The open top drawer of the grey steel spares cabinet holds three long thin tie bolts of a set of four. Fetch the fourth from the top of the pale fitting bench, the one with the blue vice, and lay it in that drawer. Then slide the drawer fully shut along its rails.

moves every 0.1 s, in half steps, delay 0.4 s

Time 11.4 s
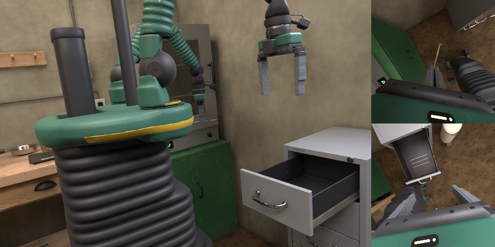C510 R563519428500600500545500411110e494416439 L518561590501600505488505401003e474432560

B499504418
B498503420
B498503422
B499503424
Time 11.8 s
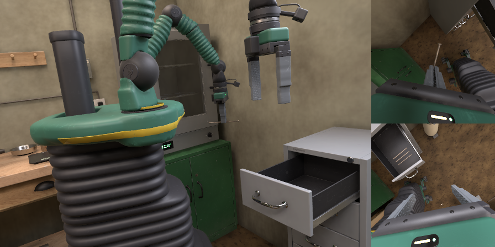C510 R543519397500600500517500401110e478416427 L546561565502600505459505409003e497432548

B499503427
B498503430
B498503433
B499503436
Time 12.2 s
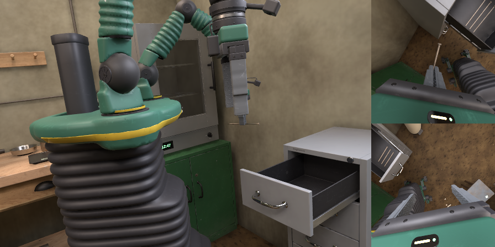C510 R518519377500600500492500400110e463416421 L563561539503600504438505421003e511432534

B499503440
B499503444
B499502448
B499502453
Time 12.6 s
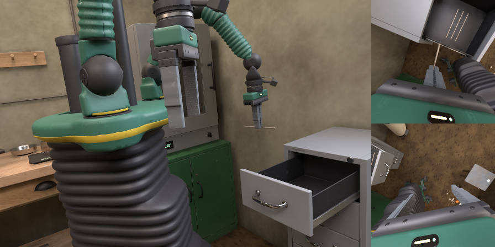C510 R497519365500600500474500404110e452416419 L571561516504600503425505435003e518432523

B499502458
B499502462
B499501467
B500501472
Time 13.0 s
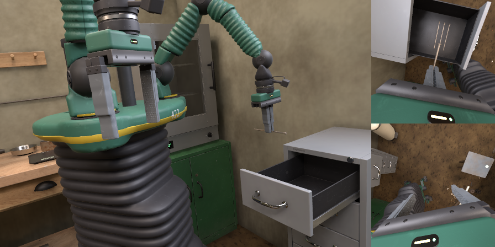C510 R475519358500600500457500410110e441416420 L575561494505600503414505449003e524432510

B500501477
B500501483
B499500488
B500500493
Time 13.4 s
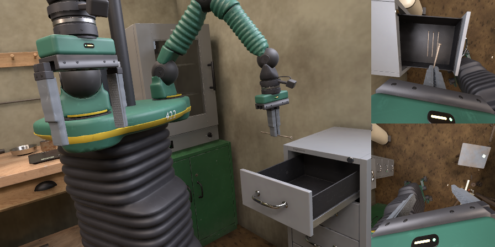C510 R460519356500600500447500415110e434416421 L575561479505600502409505459003e527432501

hold
hold
hold
L519518506500494500500
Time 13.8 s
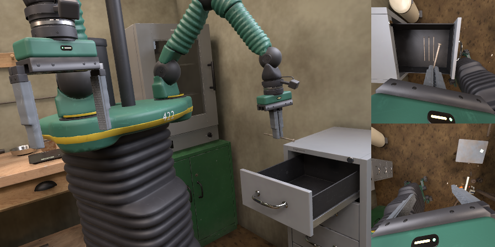C510 R453519355500600500442500419110e430416422 L574561471505600502407505465003e528432496

L539538508500490500500
L556554511499486498500
L563562513499484498500
L566568514501482497500
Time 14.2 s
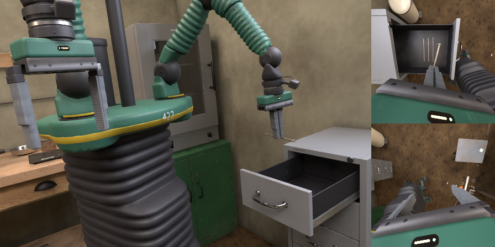C510 R453519355500600500442500419110e430416422 L575561471505600502407505465003e529434495

L561572513501482497500
L553576512499484498500
L544580511499488496500
L533586510499494496500
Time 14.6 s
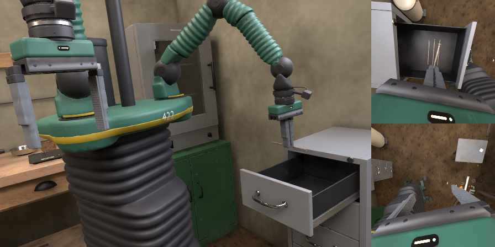C510 R453519355500600500442500419110e430416422 L587574473504600503411505455003e541446493

L524590509
L515592508
L511590507
L506578506
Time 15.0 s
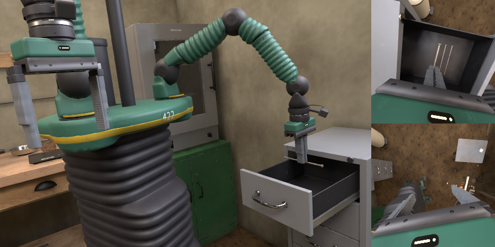C510 R453519355500600500442500419110e430415422 L598591475505600504416506446003e550463491

L503560503
L501538502
L498522501
L500510500
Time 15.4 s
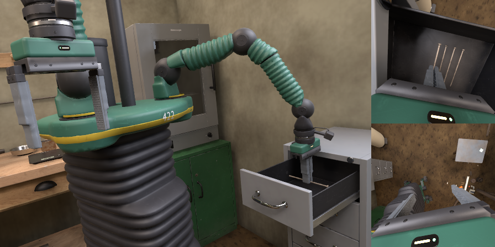C510 R453519356500600500442500419110e430415422 L601609477505600504416506446003e554477491

L498504501500500500514
hold
hold
hold
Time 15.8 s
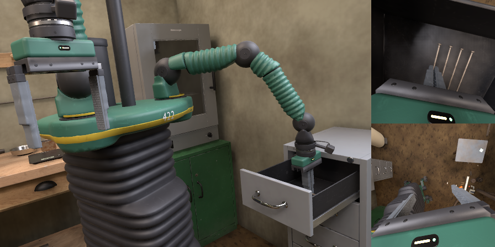C510 R453519356500600500442500419110e430415422 L601619477505600503416506446003e556487491

hold
hold
L495468497
L487438494500500500497
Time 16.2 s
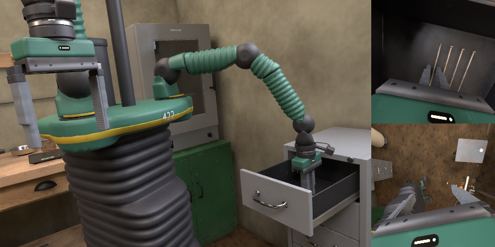C510 R453519356500600500442500419110e430415422 L602620477505600503416506446017e556487491

L471418482501500497500
L450416470503500495495
L437418462504500494500
L431422458507498496500
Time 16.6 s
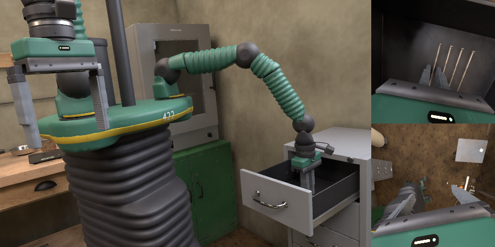C510 R453519356500600500442500419110e430415422 L601616477505600503416506446017e555481490

L428424456507498496500
L428426456504500494497
L423434454504500494500
L418446451506500494500
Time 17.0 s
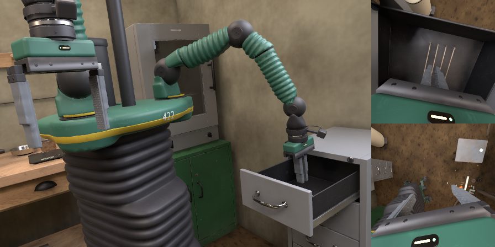C510 R453519356500600500442500419110e430415422 L592601471509600504416510446011e548466484

L415462448506500494500
L418478450504500494500
L447490467503500497500e458494474
L482496489502500499503e498498501
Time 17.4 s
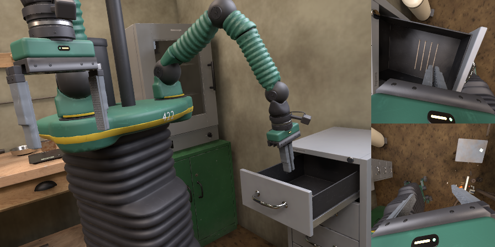C510 R453519355500600500442500419110e430416422 L575585460514599508417516446007e528448471

L501498502501500502503e520500515
L492500496500500500491e511500507
L458506476501500497500e473506477
L436522460504500494500e449520449
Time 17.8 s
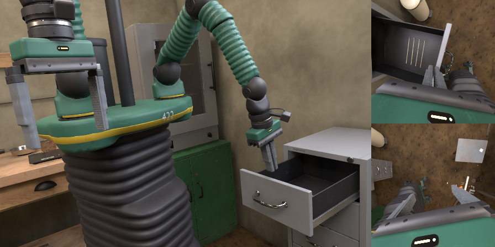C510 R452519355500600500442500419110e430416422 L561581452518598511418521447007e517446464

L449554468
L482572489
L515558512
L534530527
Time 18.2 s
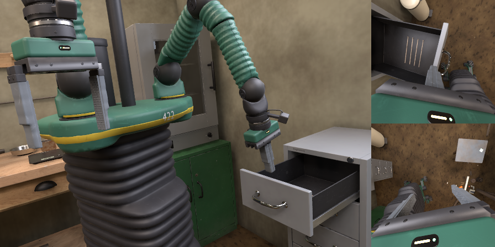C510 R453519356500600500442500419110e430416422 L558582449518598512418522447000e517446464

L540510531
L541500533499500498500
L553496539501500496500
L569496549504500492500
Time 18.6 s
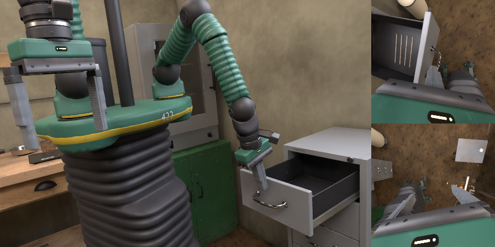C510 R452520355500600500442500419110e430416422 L554595446520597514419525447000e516457455

L582496557506500492500
L588496561506500492500
L591496563506500492500
L589496563506500492500
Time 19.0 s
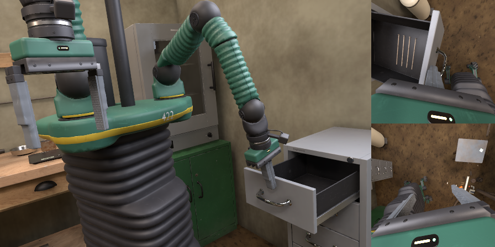C510 R452519355500600500442500419110e430416422 L564596453522597514419526447000e522458458

L588496561505500490500
L587496559505500490500
L582496557506500492500
L577496554504500492500
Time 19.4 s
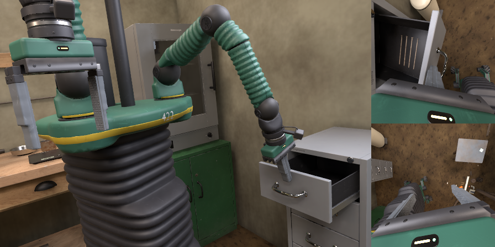C510 R452519355500600500442500419110e430416422 L582596465527595518421532448000e531462464

L566494545503500495500
L552496535
L539496527501500497500
L528496522
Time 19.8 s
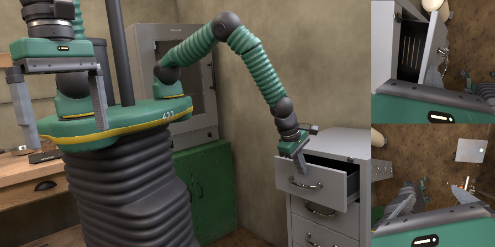C510 R452519355500600500442500419110e430416422 L598596475532593521423538449000e537465468

L523496518
L522496516
L518498515
L515498514
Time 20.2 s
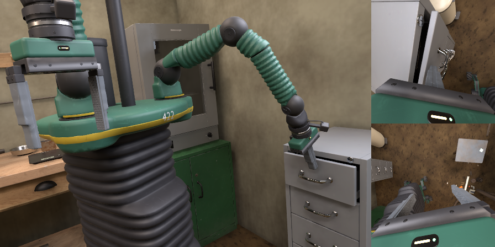C510 R453519355500600500442500419110e430416422 L610596483533592522423540450000e543468474

L509498508
hold
hold
hold
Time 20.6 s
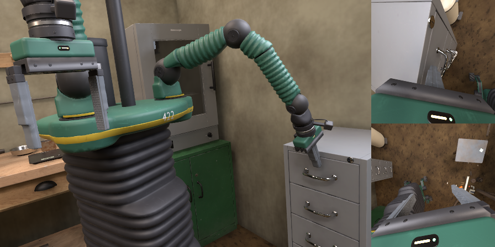C510 R453519355500600500442500419110e430416422 L615595486534591522424541450000e546469478

L484484491499500498510
L460468475500500500540
L436452460497500503540
L428440456496500508540
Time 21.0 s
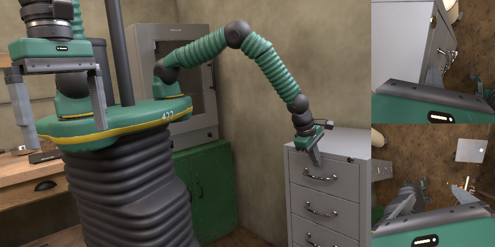C510 R452519355500600500442500419110e430416422 L615595486534591522423540450000e547470479

L428434455495500510540
L433438457495500510540
L444450466494500508535
L459464478496500508500
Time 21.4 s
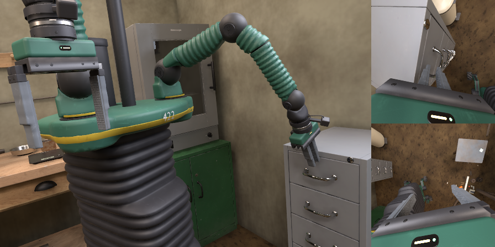C510 R453519356500600500442500419110e430416422 L608590482533592521423539450026e541462475

L479480488
L492492496
L498498501
hold
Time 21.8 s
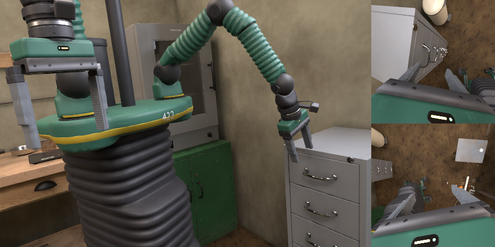C510 R452519355500600500442500419110e430416422 L595578473528594518421533448084e533449476

hold
hold
hold
hold
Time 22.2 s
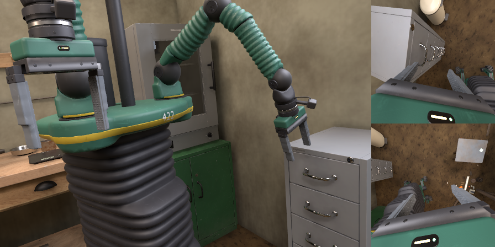C510 R453519355500600500442500419110e430416422 L592575471526595517420531448090e532447477

hold
hold
hold
hold
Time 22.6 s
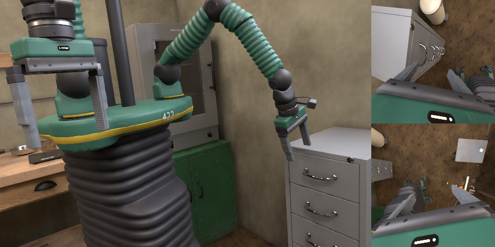C510 R453519355500600500442500419110e430416422 L592575471526595517420531448090e532447477

hold
hold
hold
hold
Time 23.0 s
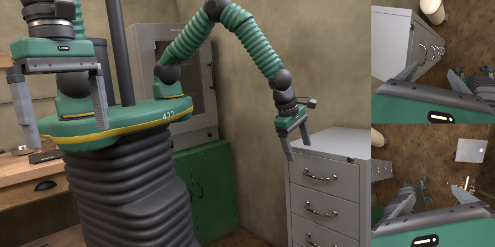C510 R453519355500600500442500419110e430416422 L592575471526595517420531448090e532447477

done
